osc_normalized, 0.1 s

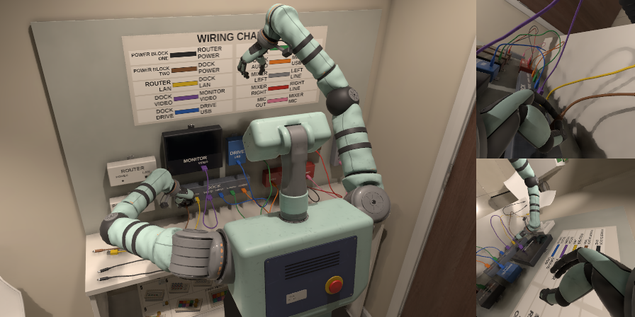R 525 -81 620, 45 -30 -84, 28 94 -19, 31, tips 13 17 105, 17 61 105, 4 61 105. L 614 155 87, 31 1 -95, -2 100 0, 0, tips 15 -30 91, 15 -47 91, 5 -38 53. Base. Camera -511 346 921, 82 -30 -48, -34 -94 1

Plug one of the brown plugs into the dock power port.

[0.000, 0.000, 0.000, 0.000, 0.000, 0.000, 0.24, 0.000, 0.000, 0.000, 0.000, 0.000, 0.000, 0.000, 0.000, 0.000, 0.007, 0.002, 0.000, 0.000, 0.000, 0.000, 1.00, 0.000, 0.000, 0.000, 0.000, 0.000, 0.000, 0.000, 0.000, 0.000, 0.000, 0.000, 0.000]
